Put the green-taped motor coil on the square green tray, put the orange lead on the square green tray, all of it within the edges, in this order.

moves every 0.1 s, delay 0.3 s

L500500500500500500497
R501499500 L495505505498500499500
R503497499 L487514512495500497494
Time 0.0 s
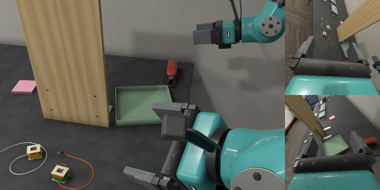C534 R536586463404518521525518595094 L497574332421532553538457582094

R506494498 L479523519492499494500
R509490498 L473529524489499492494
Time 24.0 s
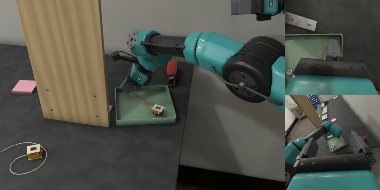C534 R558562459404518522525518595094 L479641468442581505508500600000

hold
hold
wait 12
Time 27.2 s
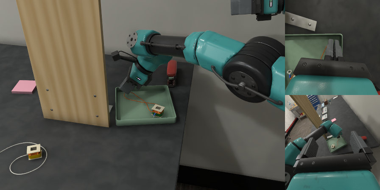C534 R558562459404518522525518595094 L479641468442581505508500600003

L502489499
L504478497500500500509
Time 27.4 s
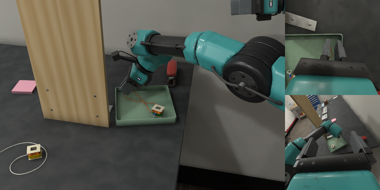C534 R558562459404518522525518595094 L479641468442581505508500600016

L509467493
L515463489500500499525
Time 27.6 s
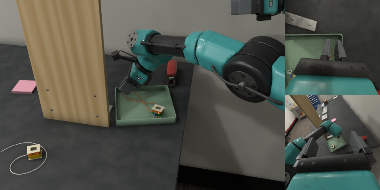C534 R558562459404518522525518595094 L479640468442581505508500600016

L522463485
L525468481500500499520
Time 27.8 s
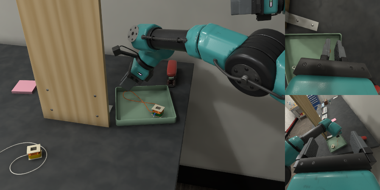C534 R558562459404518521525518595094 L481634467442581505508500600020

L526469481
L524473482500500500510
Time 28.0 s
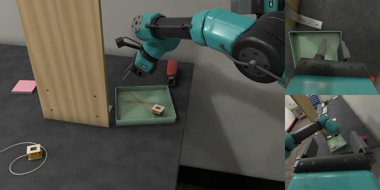C534 R558562459404518521525518595094 L483628465442581505508500600033

L519480486
L513485490
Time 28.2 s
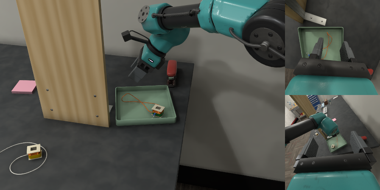C534 R558562459404518521525518595094 L490619460442582505508499600053

L507492495
hold
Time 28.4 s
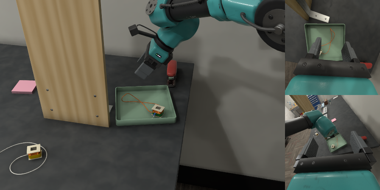C534 R558562459404518521525518595094 L495614457442581505508499600060

hold
hold
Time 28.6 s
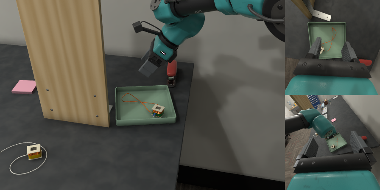C534 R558562459404518521525518595094 L497611455442581505508499600060

hold
hold
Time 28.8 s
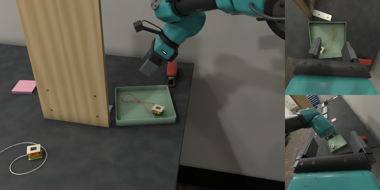C534 R558562459404518522525518595094 L498611455442581505508499600060

hold
hold
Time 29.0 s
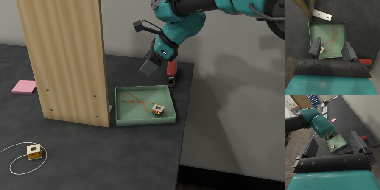C534 R558562459404518522525518595094 L498611455442581505508499600060

hold
hold
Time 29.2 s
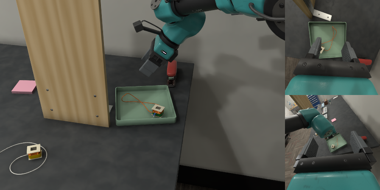C534 R558562459404518522525518595094 L498611455442582505508499600060

hold
hold
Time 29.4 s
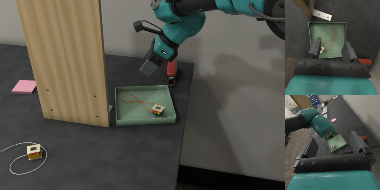C534 R558562459404518522525518595094 L498611455442582505508500600060

done
